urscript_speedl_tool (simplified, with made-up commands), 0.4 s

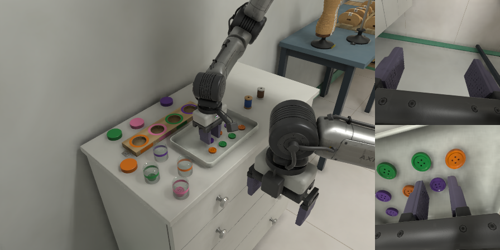R 41 590 716, 0 100 0, -72 0 -70, 32. L 152 476 375, 0 100 0, 72 0 -69, 94. Base. Camera 618, -3 61 79, 100 5 0

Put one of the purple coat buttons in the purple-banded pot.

right: speedl(in_tool([0.000, 0.001, 0.018, 0.00, 0.00, 0.00]), a=5)
right: rq_move(169)
left: speedl(in_tool([0.000, 0.000, 0.000, 0.00, 0.00, 0.00]), a=5)
left: rq_move(0)
set_base([0.000, 0.000, 0.000])
